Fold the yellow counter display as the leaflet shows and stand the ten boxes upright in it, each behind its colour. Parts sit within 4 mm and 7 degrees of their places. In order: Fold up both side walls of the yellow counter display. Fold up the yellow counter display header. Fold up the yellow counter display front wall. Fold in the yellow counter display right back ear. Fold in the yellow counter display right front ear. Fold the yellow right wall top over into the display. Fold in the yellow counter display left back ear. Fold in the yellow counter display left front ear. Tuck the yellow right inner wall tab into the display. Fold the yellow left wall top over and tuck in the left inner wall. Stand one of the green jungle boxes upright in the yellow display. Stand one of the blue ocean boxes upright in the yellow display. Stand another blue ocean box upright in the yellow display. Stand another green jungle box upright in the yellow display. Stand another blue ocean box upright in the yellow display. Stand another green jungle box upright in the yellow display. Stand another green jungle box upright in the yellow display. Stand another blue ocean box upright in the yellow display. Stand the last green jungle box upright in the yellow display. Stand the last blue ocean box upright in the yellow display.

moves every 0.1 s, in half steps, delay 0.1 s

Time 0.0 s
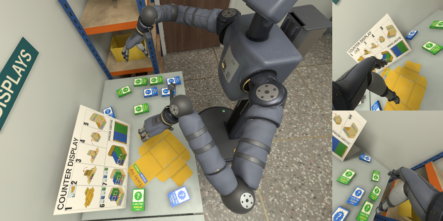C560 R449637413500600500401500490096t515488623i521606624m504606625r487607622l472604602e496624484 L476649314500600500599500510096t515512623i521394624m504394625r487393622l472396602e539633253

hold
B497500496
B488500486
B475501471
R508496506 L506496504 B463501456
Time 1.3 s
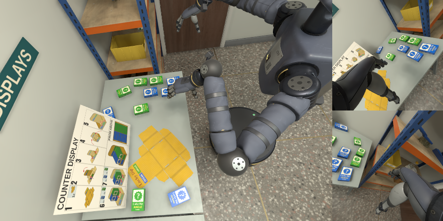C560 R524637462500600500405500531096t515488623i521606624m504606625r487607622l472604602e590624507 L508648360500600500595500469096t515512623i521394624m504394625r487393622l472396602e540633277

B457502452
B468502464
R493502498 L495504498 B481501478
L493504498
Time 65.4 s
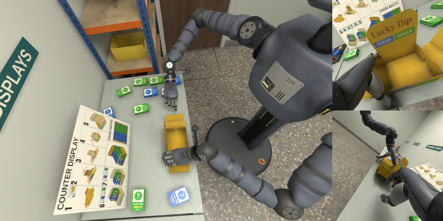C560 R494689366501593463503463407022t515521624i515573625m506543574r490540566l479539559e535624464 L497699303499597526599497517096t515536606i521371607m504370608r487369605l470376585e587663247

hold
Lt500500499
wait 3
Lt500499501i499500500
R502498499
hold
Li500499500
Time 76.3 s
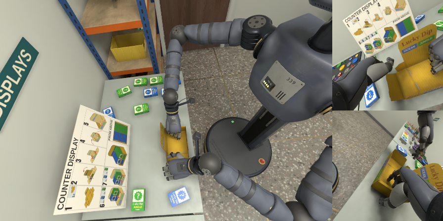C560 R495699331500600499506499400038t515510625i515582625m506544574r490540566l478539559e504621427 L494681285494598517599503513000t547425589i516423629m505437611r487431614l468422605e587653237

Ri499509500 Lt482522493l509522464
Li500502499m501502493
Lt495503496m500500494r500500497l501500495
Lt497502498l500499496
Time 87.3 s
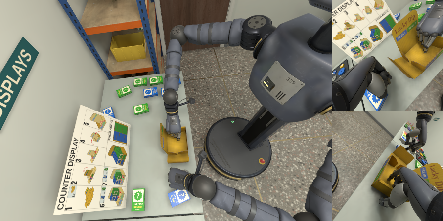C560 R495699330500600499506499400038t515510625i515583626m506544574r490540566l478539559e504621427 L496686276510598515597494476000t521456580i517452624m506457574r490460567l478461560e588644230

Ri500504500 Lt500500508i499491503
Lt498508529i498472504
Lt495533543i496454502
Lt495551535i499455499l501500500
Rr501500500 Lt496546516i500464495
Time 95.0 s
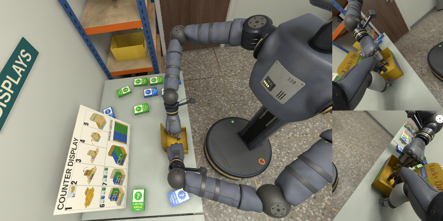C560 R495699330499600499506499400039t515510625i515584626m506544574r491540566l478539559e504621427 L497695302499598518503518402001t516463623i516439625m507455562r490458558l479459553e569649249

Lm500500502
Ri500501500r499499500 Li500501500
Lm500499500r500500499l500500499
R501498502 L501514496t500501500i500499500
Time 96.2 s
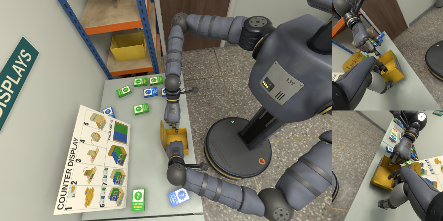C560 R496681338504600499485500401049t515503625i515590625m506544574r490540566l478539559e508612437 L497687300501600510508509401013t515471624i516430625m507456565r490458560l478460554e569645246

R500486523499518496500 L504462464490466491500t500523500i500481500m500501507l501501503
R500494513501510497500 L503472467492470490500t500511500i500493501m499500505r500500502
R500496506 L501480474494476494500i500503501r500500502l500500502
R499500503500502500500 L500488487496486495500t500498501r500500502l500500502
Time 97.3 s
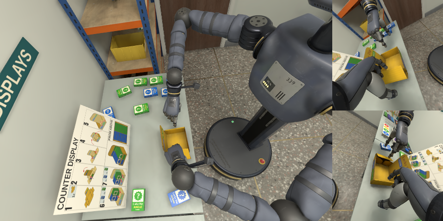C560 R496678343506600498473500404049t515503625i515590625m506544574r490540566l478539559e512610443 L498678292507600502534500406049t515497624i515410625m506456574r490459566l479461559e572639238

hold
L503502501
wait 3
R501504491500492500500t500504500i500495500 L501500496505502502500t500493500i500507500
R501510478501482502500 L504502492510504505500t500487500i500512500
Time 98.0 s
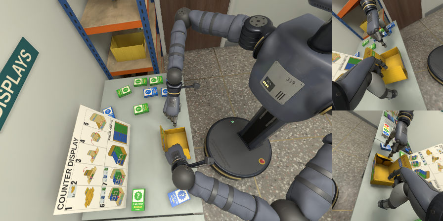C560 R496678343506600498473500404049t515503625i515590625m506544574r490540566l478539559e512610443 L498678293507600502534500406049t515497624i515410625m506456574r490459566l479461559e573639238

R499516466501472504500i500495500 L504506488517506507500i500512500
R499518460502466506500t500503500i500497500 L505508485522510509500t500489500i500512500
R499520456503464508500t500503500 L507508483525510510500t500499500i500503500
R500524458503464508500t500503500 L507508483525510510500t501490499i501511499m500500498r500500499l500499499
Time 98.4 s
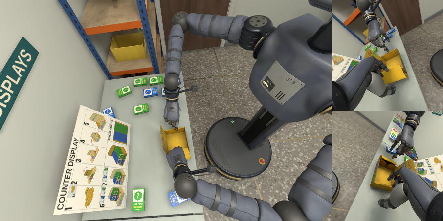C560 R496681337504600500491500400042t515507625i515585625m506544574r490540566l478539559e507612436 L499679291502599513529512405030t515484624i515423625m506456574r490459566l479461559e576642237

R499534466501472504500i500496500 L507508483525512510500t500498500i500503500m501500500r500500501l500500501
R498546477499482503500t500508500i500489500m500500498r500501498l501500499e489518468 L505508483525512510500t499497500i499502500m500500501l500500501
R498554488499490503500t500501500i500497500m500499500r501500500l501500500 L505508485525510510500t500496499i500505499m500500501r500500501l501500500
R499554496i500503500m500500501 L506508487524510508500t500486498i501514497m500500497r500500497l501500497
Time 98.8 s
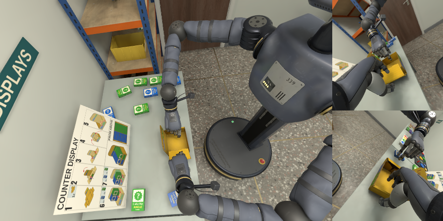C560 R495688329501600501512501401036t515511625i515580625m506544574r490540566l478539559e503616427 L500680288497595532520532407022t515479624i516429625m506457573r490460566l478461560e580647238

R499550498r500500501 L504506488520508508500t500500501i500499500m500500501r500501500l501500500
R499544498 L504506492515506505500t500504501i499494501m500500501l500500501
R499526498 Lr500500502
hold
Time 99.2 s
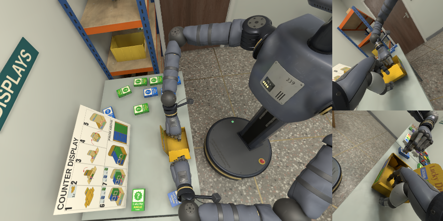C560 R495698328500600501513501401037t515511625i515582625m506544575r490540566l479539559e503621424 L501682286494589546512546412016t515475624i516431625m506457574r490460566l479461559e581651239

Ri500503500 L499502498500500500500t500501500
L497502499
Ri500504501 L498504501
L495514510506500500500
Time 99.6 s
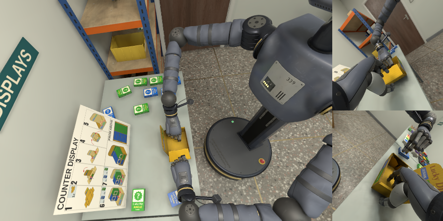C560 R495699328500600500513500401037t515510625i515581625m506544575r490540566l479539559e503621424 L501682286493588547512547413021t515479624i515428625m506457574r490460566l479461560e581651240

L492526520515500501500
Ri500505500 L489524534520500501500
L490514544518500502500
Ri499506500 L493508545514500504500e494514519
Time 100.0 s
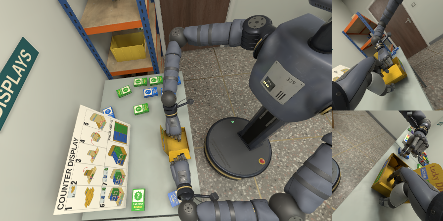C560 R495698328500600499513499401037t515510625i515581626m506544575r490540566l479539559e503621424 L500685289493585553511553416021t515479624i515428625m506457574r490460566l479461560e580654244

Ri499506500 L493508539509500501500
R501512502i499506500 L493510534498500501500
L494514530489500498500
Ri499507500 L496514525477500495500
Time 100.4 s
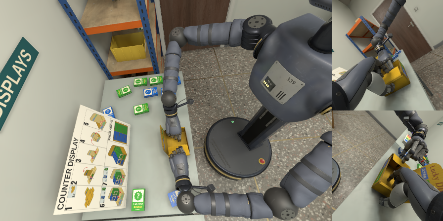C560 R495699328500600500513500401037t515510625i515582625m506544575r490540566l479539559e503621424 L499687299492580560511560421022t515479624i515428625m506457574r490460566l479461560e579657247

L496516518469500496500
L498520511469500496500
L498522505475500496500i500503500
Ri500508500 L498514501478500497500t501492499i501507499m500500499r500500499l500500499
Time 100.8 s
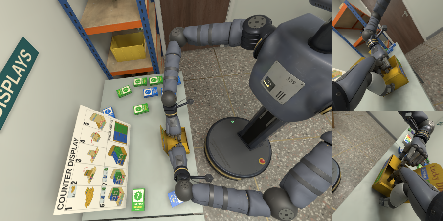C560 R495699328500600499513500401038t515510625i515582625m506544575r490540566l479539559e503621424 L498691303494591542512542410022t515479624i515428625m506457574r490460566l479461560e577655247

L497502499480500497500m500500498r500500497l500500498
L497498497484500497500t500492499i500506499m500500497
L499498496489500498500t500493499i500505499l500500498
Ri499508500 L498498494491500499500t499493499i500506499m500500498r500499498
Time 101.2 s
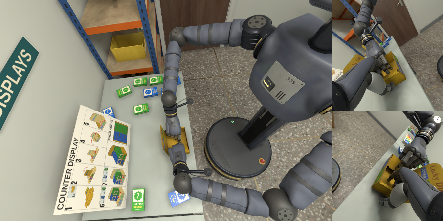C560 R495699328500600499513499401038t515510625i515582625m506544575r490540566l479539559e503621424 L498692303497596528513528405016t516475624i516432625m506457572r490460564l478461558e575652246

L500500494491500499500t500493499i501506499l501499498
L500502494489500500500t500493498i501507498m500500498r500499498
L499502496491500499500t501491498i501507499
L498502494493500498500t501491498i500507499l500500499
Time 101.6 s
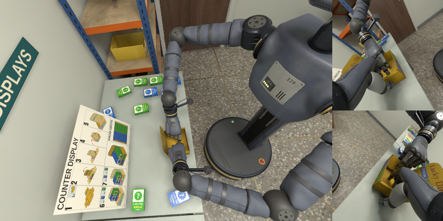C560 R495699328500600499513499401041t515510625i514588625m506544575r490540566l479539559e503621424 L498692301497598521513521403008t515470624i516437624m506457570r490459562l479460556e574650245

Ri501499500 L500502494495500498500t501491498i501507499m500499499r500500499l500500499
Ri501496500 Lt501490498i501508498m500499499r500500498
Ri502495501 Lt501490497i501509497m500499499l500500499
Ri502493501 Lt501490497i501509497m500500499
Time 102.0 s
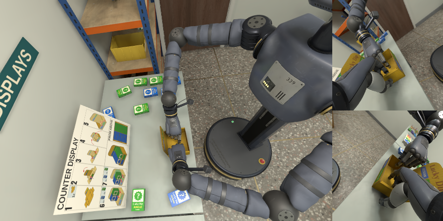C560 R495699328500600499513499401042t515510625i514591625m506544575r490540566l479539559e503622424 L498693300498598517513517402000t516464622i517442624m506456568r490459561l479460555e574649245

Ri502492501 Lt500489496i501510496m500500499l500499499
Ri502491501 Lt501488496i502510496m500500498r500499499
Ri501490500 Lt501487496i502511496l500499499
Ri501489500 Lt501486495i502513495r500499498
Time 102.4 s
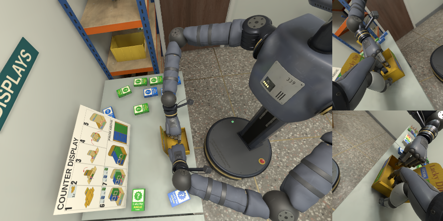C560 R495699328500600499513499401041t515510625i515589625m506544575r490540566l479539559e503622424 L498693300498598517513517402000t516461622i517445623m506456567r490459560l478459554e574649245

Ri501489500 L498498501t501485495i502515494m500500499l500500499
Ri501490500 Lt502485494i503518492
Ri501490500 Lt502484494i504519492m500500499l500500499
Ri501491500 L499498498t502482493i504520491m500500499r499500499
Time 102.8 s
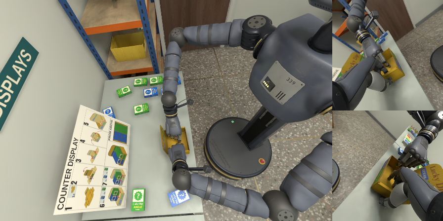C560 R495699327500600499513499401039t515510625i515585625m506544575r490540566l479539559e503622424 L498693301498598517513517402000t516460622i516444624m506456565r490458558l478459553e573649245

Lt502481492i504521490m500499498r499499499l500500499
L499502498t502485494i503516493r499499498
L499508498t502490496i502512495l501499499
Ri501498501 L499512498t501493498i501509497m500500499
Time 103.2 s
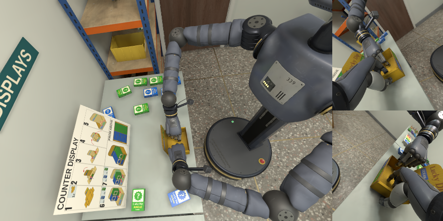C560 R495699328500600499513499401036t515510625i515579625m506544575r490540566l479539559e503621424 L498693300498598517513517402000t516460623i517445624m507455564r490457557l478459552e573649245

Ri500499501 L499518498t501496499i501506498
Ri500500501 L499522498t501498500i501505499l500500499
Ri500501501 L499526498t501499500i501504499
Ri500503500 L500522500i500503499
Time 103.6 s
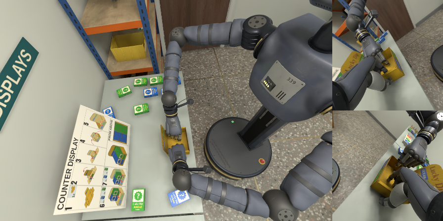C560 R495699328500600499513499401035t515510625i515578626m506544575r490540566l479539559e503621424 L498694300498598518513518402000t516460623i516444624m507455563r489457556l478458551e574650245

Ri500504500 L500518500t500499500m500500501r500500501l500501501
Ri500504500 L499518498t500499500m500501502
Ri500505500 L499518498m500501503r500501502l501501502
Ri500505500
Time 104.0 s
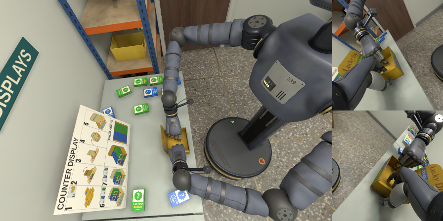C560 R495699328500600499513500401036t515510625i515579625m506544575r490540566l479539559e503621424 L498695301497598518513518402000t516462624i516444624m507455562r490457557l478459551e574650246

Ri500506500 Lm500501503
Lm500501503r500500501l501500501
Ri500507501 Lm500500504
hold
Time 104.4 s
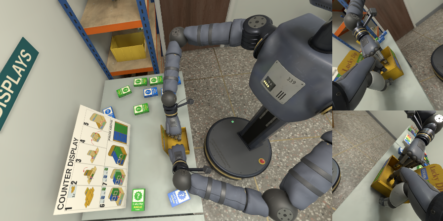C560 R495699328500600500513500401036t515510625i515580625m506544575r490540566l479539559e503621424 L498696301497598518513518402000t516462624i516444624m507456563r490458558l478459553e574650246

Ri500508501 Lt500499500i500501500m500500502
Lt500501500i500501500m500500499l500500499
Ri500509500 Lt500502500i500499500m500500499r500500499
Ri500510500 Lt500503500i500498500m500500501
Ri500510499 Lm500500501
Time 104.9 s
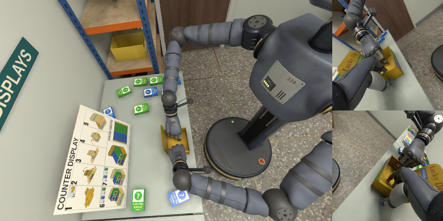C560 R495698328500600499513500401037t515511625i515580626m506544575r490540566l479539559e503621424 L498696301497598518513518402000t516463624i516443625m507455562r490458558l478459553e574650246

Ri500510499 Lt500501500i500499500
R502502499i500510499 L501510496t500503500i499498500m500501502
R503484501504502499500 L501504497
R501454504502504499500t500493500i500511499 L499498498t500506500i499495500m500502504r500500502l500500502e498492494
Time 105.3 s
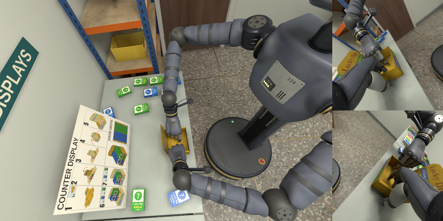C560 R495699329500600500513500401040t515510625i515588625m506544575r490540566l479539559e503621424 L498696301497598518513518402002t516466624i516441625m507455562r490458558l478459552e574650246

R503424508502508499500i500503500 L500492500t500506500i500495500m499501506r500500503l500500503
R505422520501514497500i500499501 L503478501496502499500i500495500m499502508r500500504l500501503
R503442533501524496500i500494501e514460546 L504458505491504499500i500496501m499500507r500500503l500500503
R498464543500530494500 L502448499488498496500t499508501i499491501
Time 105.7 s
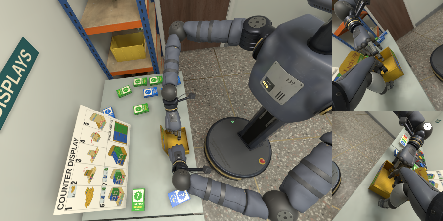C560 R496688330501600501509501400050t515505625i515595625m506544575r490540566l479539559e504615429 L498695300498599517513517402010t516471624i516436625m506457567r490458560l478459554e573649244

R497474546499532492500 L504450488487488494500t499516500i499484500m500499503r500500502l501500502
R497478539497528492500 L506456475488478491500t500523500i500478500r500500502
R497482529499522496500 L505462466490468489500
R499490515499514498500 L506468468492468490500i500490500l500500501
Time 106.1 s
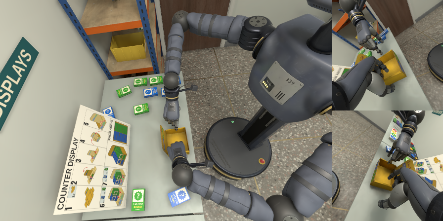C560 R496679339506600499485500401048t515504625i515590625m506544575r490540566l479539559e509610439 L499683297501600507521507402032t515486624i515420625m506457573r490458563l478460557e573643240

R500496506 L503478473493474492500r500501501l500500501
L500486483496484495500t500501500m500500501
Lr500501501
L502498499499498498500r500501501l501501501
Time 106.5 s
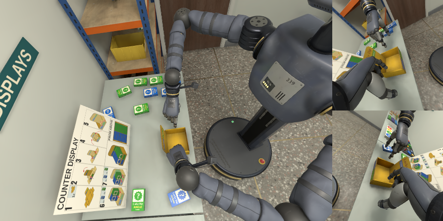C560 R496678342507600498479500402048t515504625i515590625m506544575r490540566l479539559e511610442 L500678292506600503539500408048t515497624i515410625m506457574r490459565l478460558e575639236

L502500499
hold
hold
hold
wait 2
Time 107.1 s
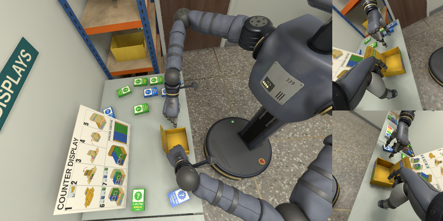C560 R496678342507600498479500402048t515504625i515590625m506544575r490540566l479539559e511610442 L500678292507600503540500408048t515497624i515410625m506457574r490460566l479461559e575639236

L502502499
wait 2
L500500500
hold
R499500503500502500500
R493500509499510498500
R485502518499518496500
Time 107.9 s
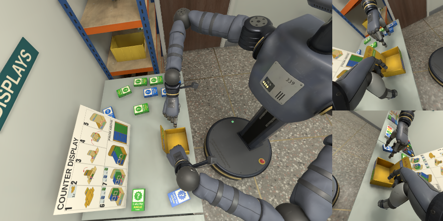C560 R495678342507600498479500402048t515504625i515590625m506544575r490540566l479539559e511610442 L500678291507600503540500408048t515497624i515410625m506457574r490460566l479461559e575639236

R477502530499528496500
R471502538498534494500
R470502540498538494500
R467504539498540494500
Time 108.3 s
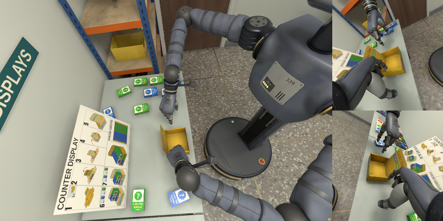C560 R491678347509599496461500408048t515504625i515590625m506544575r490540566l479539559e514610447 L500678291507600503540500408048t515497624i515410625m506457574r490460566l479461559e575639236

R467504539498540494500
R468502541496540495500
R470502540497538497500
R470502540497538497500
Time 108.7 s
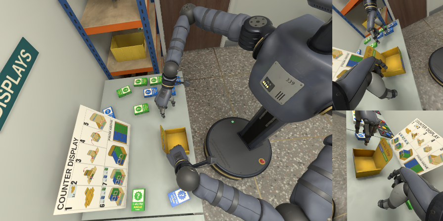C560 R484679356512599490436500424048t515504625i515590625m506544575r490540566l479539559e519611453 L500678291507600503540500408048t515497624i515410625m506457574r490460566l479461559e575639236

R470504540496538495500e517494517
R470504540494540496500
R469502539495540498500
R470504540495540498500
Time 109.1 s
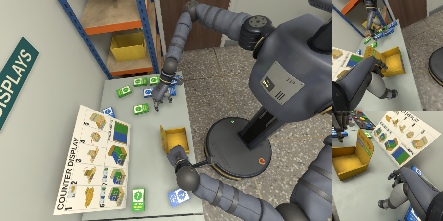C560 R478679364511598484417500445048t515504625i515590625m506544575r490540566l479539559e523610457 L500678291507600503540500408048t515497624i515410625m506457574r490460566l479461559e575639236

R468502541495538498500
R470502540495538498500
R470502540496540499500
R470504540496540499500
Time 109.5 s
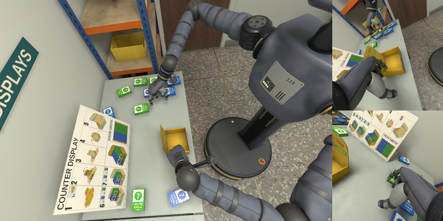C560 R471680372507597477404500471048t515504625i515590625m506544575r490540566l479539559e527611460 L500678291507600503540500408048t515497624i515410625m506457574r490460566l479461559e575639236

R472504540494540500500
R472502540494538500500
R472502540494538500500
R471502538494540500500
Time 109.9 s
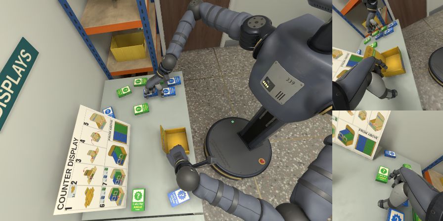C560 R464681381500596472400500500048t515504625i515590625m506544575r490540566l479539559e529612462 L500678291507600503540500408048t515497624i515410625m506457574r490460566l479461559e575639236

R469504539494540500500
R469504539496538501500
R471504538496538501500
R471502538494540502500
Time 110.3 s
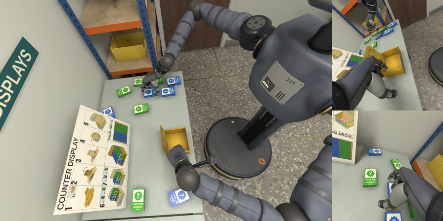C560 R458681388492595469403501525048t515504625i515590625m506544575r490540566l479539559e529612462 L500678291507600503540500408048t515497624i515410625m506457574r490460566l479461559e575639236

R473502537495540504500
R472502540495538504500e491498493
R471504538495538504500
R471502538495540504500
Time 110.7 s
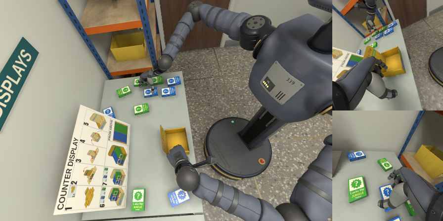C560 R451682398480593469416500555048t515504625i515590625m506544575r490540566l479539559e528613461 L500678291507600503540500408048t515497624i515410625m506457574r490460566l479461559e575639236

R473504537497540503500
R471504538497540503500
R471504538496538506500
R472504535496538506500
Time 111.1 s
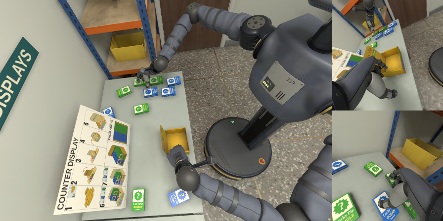C560 R444683406469591474436501577048t515504625i515590625m506544575r490540566l479539559e525614458 L500678291507600503540500408048t515497624i515410625m506457574r490460566l479461559e575639236

R472506535498540505500
R470506536498540505500
R470508536498540505500
R470508536500538506500e475508471
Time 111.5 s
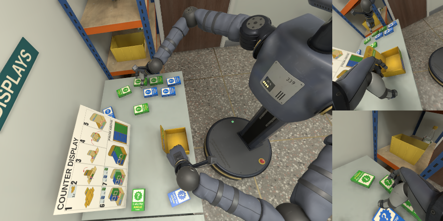C560 R438683413460589480457501590048t515504625i515590625m506544575r490540566l479539559e521616454 L500678291507600503540500408048t515497624i515410625m506457574r490460566l479461559e575639236

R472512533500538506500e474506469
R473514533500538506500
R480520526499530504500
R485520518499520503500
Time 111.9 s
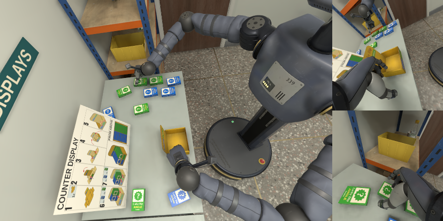C560 R431686422451587494488500599048t515504625i515590625m506544575r490540566l479539559e516619448 L500678291507600503540500408048t515497624i515410625m506457574r490460566l479461559e575639236

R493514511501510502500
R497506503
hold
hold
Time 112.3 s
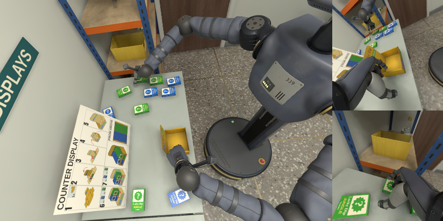C560 R429689425450586499497500600048t515504625i515590625m506544575r490540566l479539559e514621445 L500678291507600503540500408048t515497624i515410625m506457574r490460566l479461559e575639236

hold
R502502523
R502506542499500498500t500503500i500497500
R503518539t500502500m500500499
